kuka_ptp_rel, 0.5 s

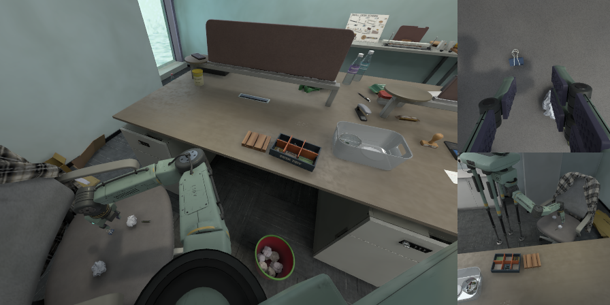R joints 13 77 -104 95 65 -65 -144, 683 351 610, 19 20 -96, 79 -61 3, 38. Torso joints 603. Base. Camera 231 -29 1334, 65 -25 -72, -36 -93 0

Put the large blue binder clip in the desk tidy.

PTP_REL {A1 -5.77, A2 -2.02, A3 1.02, A4 -7.69, A5 2.36, A6 1.90, A7 -6.71}
